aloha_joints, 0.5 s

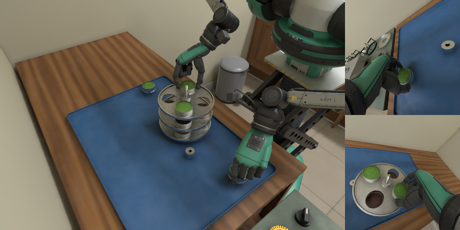R joints 118 35 -109 119 62 -81 122, 498 -56 965, 11 21 -97, 87 -50 -1, 31, tips 15 15 125, 15 78 126, 7 45 62, -10 43 56, -22 42 51. L joints 114 56 -124 121 49 -75 106, 495 234 859, -1 1 -100, -87 -50 0, 34, tips 15 -13 124, 15 -81 126, 6 -43 74, -10 -40 66, -21 -39 59. Torso joints 228. Camera 814 461 1410, -32 -64 -69, -89 45 -1
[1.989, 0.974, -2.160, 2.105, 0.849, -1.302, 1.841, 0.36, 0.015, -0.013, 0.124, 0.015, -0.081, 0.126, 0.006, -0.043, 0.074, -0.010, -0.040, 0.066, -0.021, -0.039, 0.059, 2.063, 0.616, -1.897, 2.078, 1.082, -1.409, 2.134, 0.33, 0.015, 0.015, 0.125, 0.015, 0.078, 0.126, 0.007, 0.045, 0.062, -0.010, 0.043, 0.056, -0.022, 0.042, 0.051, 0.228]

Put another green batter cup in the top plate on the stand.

[1.989, 0.974, -2.160, 2.105, 0.849, -1.302, 1.842, 0.18, 0.016, -0.027, 0.122, 0.016, -0.066, 0.124, 0.006, -0.043, 0.071, -0.010, -0.040, 0.063, -0.021, -0.039, 0.057, 2.064, 0.616, -1.897, 2.079, 1.082, -1.409, 2.133, 0.43, 0.015, 0.008, 0.125, 0.015, 0.085, 0.126, 0.007, 0.044, 0.066, -0.010, 0.042, 0.057, -0.022, 0.041, 0.053, 0.228]
